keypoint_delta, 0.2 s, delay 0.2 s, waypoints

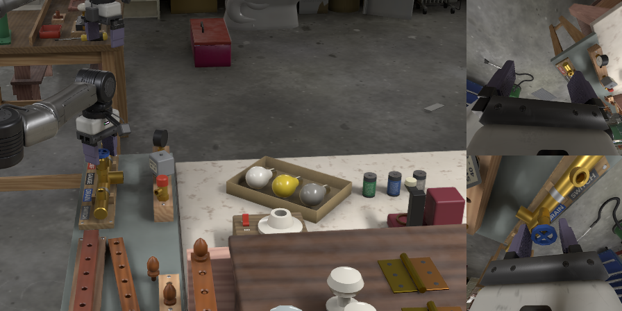R -311 803 1660, 1 100 0, -57 0 -82, 49. L -350 644 2061, 0 100 -2, 74 -2 -67, 94. Base. Camera 927, 0 44 90, 100 0 0

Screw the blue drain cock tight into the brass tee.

R500500500436500509562499493 L501500500
